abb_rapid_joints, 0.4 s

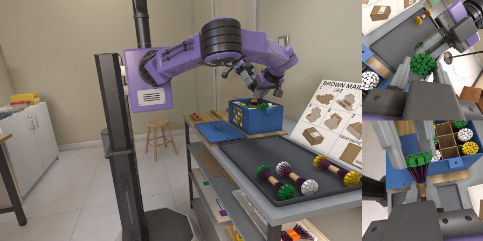R joints 122 64 52 104 -17 -68 -54, 495 -193 228, 1 71 -71, 100 -1 0, 17. L joints 101 21 83 93 -50 -45 24, 494 -144 269, 5 -76 -65, -77 -44 46, 48. Torso joints 758. Base. Camera -6 -997 407, 18 94 -29, 97 -21 -7
T_ROB_R: MoveAbsJ [122.3,64.5,51.8,103.8,-16.9,-68.2,-53.7], vmax, fine, tool0;
T_ROB_R: g_MoveTo 16.8;
T_ROB_L: MoveAbsJ [100.6,20.7,82.8,92.6,-49.6,-45.4,23.7], vmax, fine, tool0;
T_ROB_L: g_MoveTo 47.5;
Set_torso [757.7];
Set_base [0.0,0.0,0.0];

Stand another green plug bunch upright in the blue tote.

T_ROB_R: MoveAbsJ [122.4,64.7,51.7,104.1,-17.2,-67.7,-53.6], vmax, fine, tool0;
T_ROB_R: g_MoveTo 43.8;
T_ROB_L: MoveAbsJ [100.7,20.7,82.7,92.8,-49.7,-45.2,23.9], vmax, fine, tool0;
T_ROB_L: g_MoveTo 36.1;
